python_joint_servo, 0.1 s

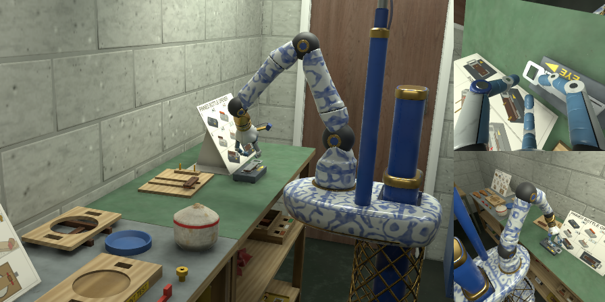R joints 5 18 10 123 -48 57 -46, 416 -123 89, -5 -59 -81, 8 80 -59, 37, tips 0 -27 146, 23 13 145, -23 13 145. Torso joints 512. Base. Camera -245 1772 619, 36 -90 -26, -92 -38 3
arm.servo_j([0.085, 0.320, 0.170, 2.150, -0.839, 0.996, -0.804])
arm.gripper.move(0.037)
arm.move_thumb(0.000, -0.027, 0.146)
arm.move_index(0.023, 0.013, 0.145)
arm.move_middle(-0.023, 0.013, 0.145)
torso.move(0.512)
base.move(0.000, 0.000, 0.000)

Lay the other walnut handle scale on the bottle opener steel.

arm.servo_j([0.126, 0.360, 0.188, 1.999, -0.554, 1.075, -0.776])
arm.gripper.move(0.018)
arm.move_thumb(0.000, -0.022, 0.143)
arm.move_index(0.015, 0.009, 0.142)
arm.move_middle(-0.015, 0.009, 0.142)
